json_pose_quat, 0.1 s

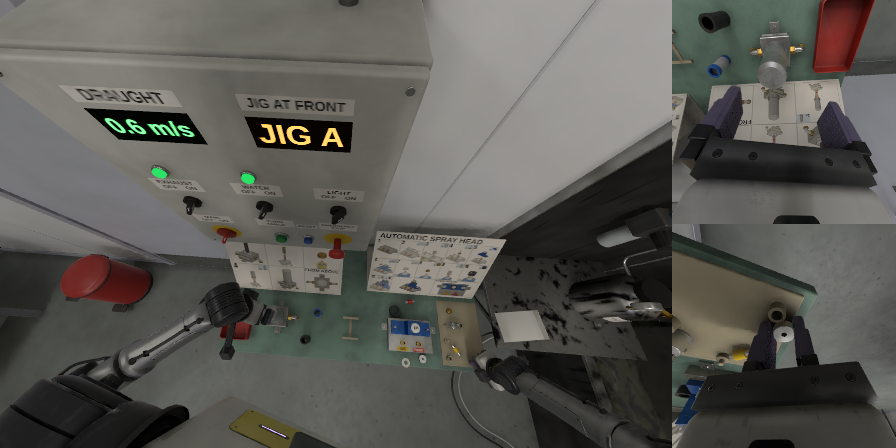R 277 -482 21, 0 0 -100, -72 -70 0, 24. L 196 264 245, 0 0 -100, 0 100 0, 94. Base. Camera 219 20 938, 41 14 -90, 32 -95 0
{"right": {"position": [0.277, -0.482, 0.021], "rotation": [0.000, 0.921, -0.389, 0.000], "gripper": 0.024}, "left": {"position": [0.196, 0.264, 0.245], "rotation": [0.000, -0.001, 1.000, -0.001], "gripper": 0.094}, "base": [0.000, 0.000, 0.000]}

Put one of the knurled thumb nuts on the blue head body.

{"right": {"position": [0.277, -0.482, 0.024], "rotation": [0.000, 0.922, -0.387, 0.000], "gripper": 0.012}}
